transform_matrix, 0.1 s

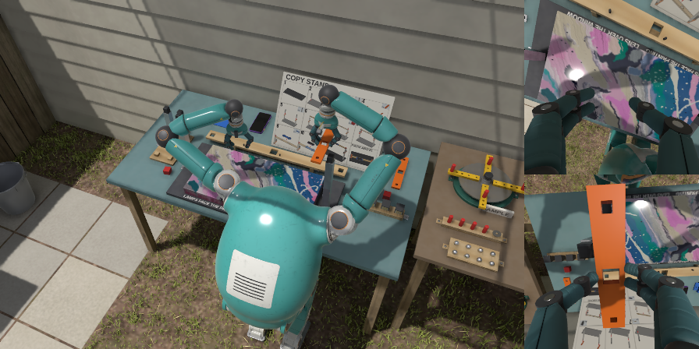R 371 -69 1100, 0 1 -100, 0 100 1, 34, tips 0 -27 145, 12 24 146, -12 24 146. L 360 309 954, 9 3 -100, 34 -94 0, 48, tips 0 33 145, 12 -32 146, -12 -32 146. Base. Camera -854 -395 2346, 59 29 -75, 40 -92 -4
right matrix: -1.000 0.004 0.005 0.371 0.004 1.000 0.007 -0.069 -0.005 0.007 -1.000 1.100; gripper: 0.034; thumb: 0.000 -0.027 0.145; index: 0.012 0.024 0.146; middle: -0.012 0.024 0.146
left matrix: 0.936 0.340 0.092 0.360 0.338 -0.941 0.035 0.309 0.098 -0.002 -0.995 0.954; gripper: 0.048; thumb: 0.000 0.033 0.145; index: 0.012 -0.032 0.146; middle: -0.012 -0.032 0.146
base: 0.000 0.000 0.000

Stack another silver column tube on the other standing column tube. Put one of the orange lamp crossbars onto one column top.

right matrix: -1.000 -0.005 0.001 0.353 -0.005 1.000 0.000 -0.092 -0.001 0.000 -1.000 1.100; gripper: 0.019; thumb: 0.000 0.000 0.134; index: 0.012 0.004 0.139; middle: -0.012 0.004 0.139
left index: 0.012 -0.031 0.146; middle: -0.012 -0.031 0.146
